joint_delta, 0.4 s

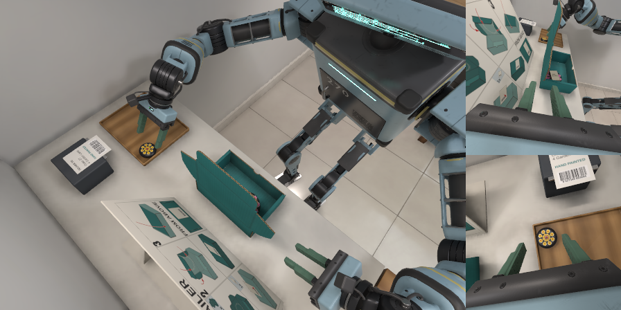R joints 93 42 -50 88 -124 79 23, 680 -288 77, 51 11 -86, 20 -98 0, 72. L joints 90 49 -38 82 -64 80 -55, 596 241 182, 13 -86 -50, -99 -15 1, 30. Torso joints 346. Base. Camera 800 224 811, -34 -36 -87, -79 61 6

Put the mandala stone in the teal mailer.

R498493497478496486488500 L500499500499500500500500 B500500500
